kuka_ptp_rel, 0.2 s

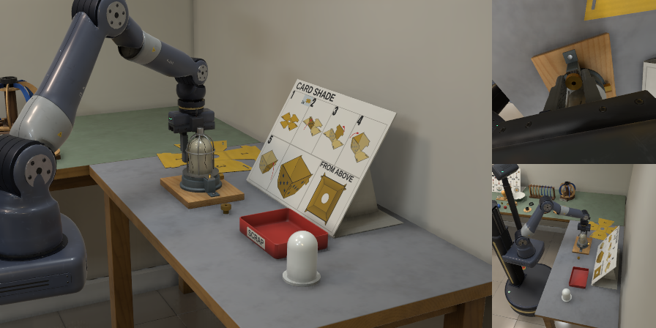R joints -33 45 69 0 66 -62, 505 286 78, -1 -1 -100, 100 8 -1, 27. Torso joints 395. Camera -26 -1437 632, 35 89 -30, 93 -37 0

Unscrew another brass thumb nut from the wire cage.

PTP_REL {A1 0.23, A2 -0.95, A3 1.78, A4 -0.02, A5 -0.83, A6 -0.22}
GRIP(26.1)
